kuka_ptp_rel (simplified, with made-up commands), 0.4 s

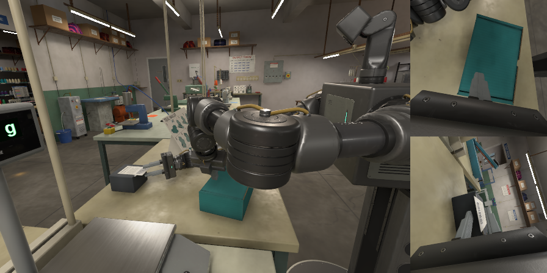R joints 63 -2 -74 34 10 0 -25, 848 38 76, 85 52 -9, 10 0 99, 28. L joints 92 34 -86 98 -70 19 59, 532 124 122, -8 -49 -87, -99 17 0, 0. Torso joints 652. Base. Camera 418 744 454, 22 -93 -28, -98 -22 -3

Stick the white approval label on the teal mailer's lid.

R: PTP_REL {A1 0.15, A2 -0.56, A3 0.03, A4 -1.06, A5 -0.05, A6 0.45, A7 0.01}
L: PTP_REL {A1 -0.05, A2 0.12, A3 -0.03, A4 -0.09, A5 0.04, A6 0.08, A7 -0.20}
L: GRIP(0.9)
